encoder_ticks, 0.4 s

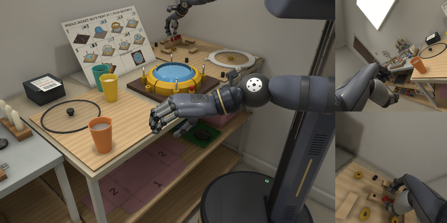R joints 21 54 -24 49 43 -37 34, 508 -668 887, 0 1 -100, 74 -68 -1, 26, tips 15 26 125, 23 67 125, 6 67 125, -10 41 66, -21 39 59. L joints -45 31 10 128 -19 -25 53, 374 354 992, 50 7 -87, -86 -11 -50, 44, tips 15 -18 124, 21 -76 125, 4 -77 125, -12 -77 121, -27 -78 109. Torso joints 876. Base. Camera 291 866 1396, 13 -82 -56, -99 -15 -1
2289,2663,1773,2608,2533,1629,2431,26,15,26,125,23,67,125,6,67,125,-10,41,66,-21,39,59,1534,2402,2159,3508,1830,1768,2654,44,15,-18,124,21,-76,125,4,-77,125,-12,-77,121,-27,-78,109,876,0,0,2048

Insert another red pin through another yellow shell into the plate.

2312,2631,1765,2545,2532,1664,2401,11,15,35,125,23,60,125,6,58,125,-10,41,66,-21,39,59,1535,2402,2159,3508,1830,1768,2654,44,15,-18,124,21,-76,125,4,-77,125,-12,-77,121,-27,-79,109,876,0,0,2048
